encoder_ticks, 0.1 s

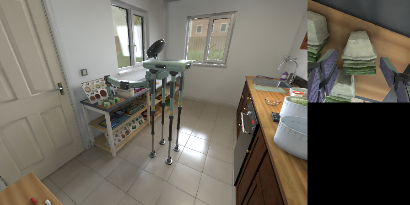R joints -77 98 87 94 78 96 141, 674 256 850, -9 -3 -100, 36 -93 0, 68. Torso joints 604. Base. Camera -628 1330 1467, 47 -78 -41, -86 -52 -1
1175,3166,3040,3116,2938,3145,3651,68,604,0,0,2048

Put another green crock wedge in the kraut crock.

1172,3159,3047,3123,2947,3136,3649,68,604,0,0,2048
